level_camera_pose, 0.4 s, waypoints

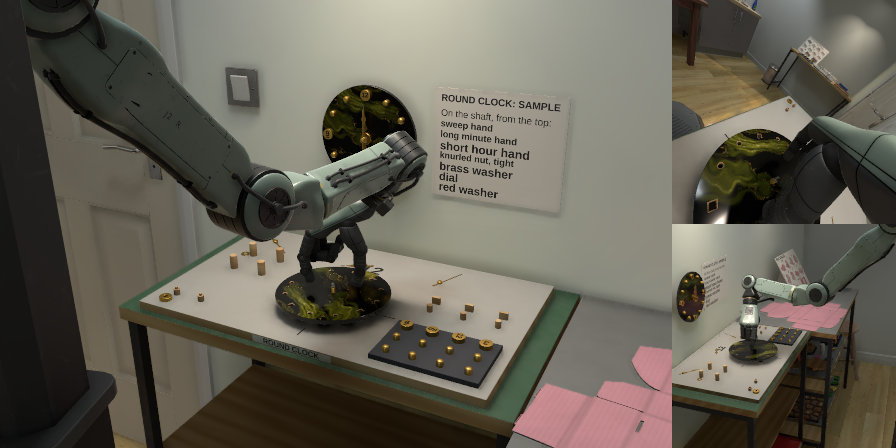R -20 592 1202, 0 100 0, -97 0 24, 46, tips 20 12 148, 19 100 150, 8 53 89, -14 49 80. Base. Camera 1517, -1 38 93, 100 2 0
R495648550500600500403500524046t500500500i500500500m500500500r500500500 B500500500

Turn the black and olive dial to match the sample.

R495652551500600500403500524046t500501500m500500499r500500499
